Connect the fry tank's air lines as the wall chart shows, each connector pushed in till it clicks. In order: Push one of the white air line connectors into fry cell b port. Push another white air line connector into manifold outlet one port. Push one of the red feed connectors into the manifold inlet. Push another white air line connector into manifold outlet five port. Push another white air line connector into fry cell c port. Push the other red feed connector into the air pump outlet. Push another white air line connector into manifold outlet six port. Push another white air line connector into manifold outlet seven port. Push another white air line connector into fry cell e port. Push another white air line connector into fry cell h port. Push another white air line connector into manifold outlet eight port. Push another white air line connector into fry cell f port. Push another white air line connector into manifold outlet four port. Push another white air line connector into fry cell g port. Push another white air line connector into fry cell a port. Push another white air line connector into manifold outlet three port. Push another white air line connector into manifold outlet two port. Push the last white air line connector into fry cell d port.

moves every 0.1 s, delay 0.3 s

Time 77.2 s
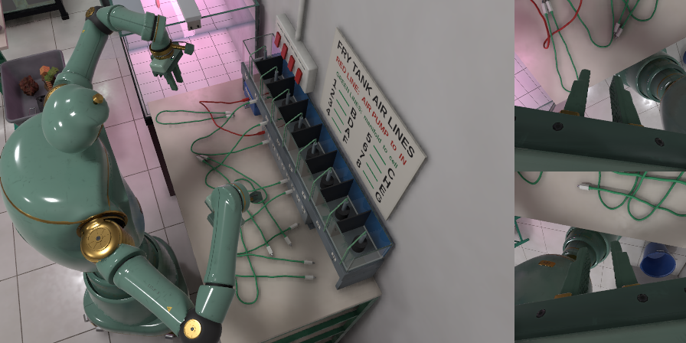C559 R478779378484597520561526425026e472744299 L439763490516598494464500407026e376736534

B498489439
B499491449
B499493461
B499495473
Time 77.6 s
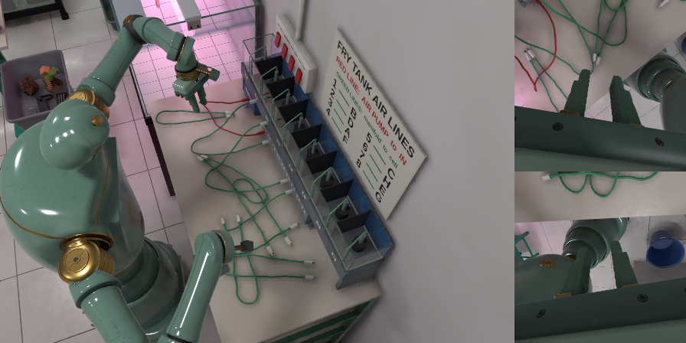C559 R471779347489597524541526413026e450744274 L460763465514599490443500418026e407736525

B500498486
hold
hold
hold
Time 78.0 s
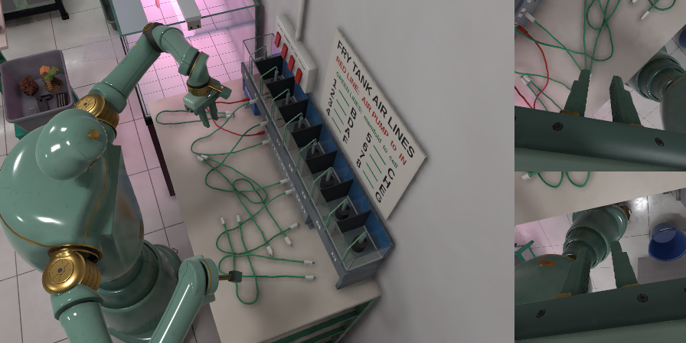C559 R467779334491597525532526409026e434744262 L468763453513599489435500424026e424736516

hold
L505503494499501499500
L513508487499502498500
L523513478498503497500
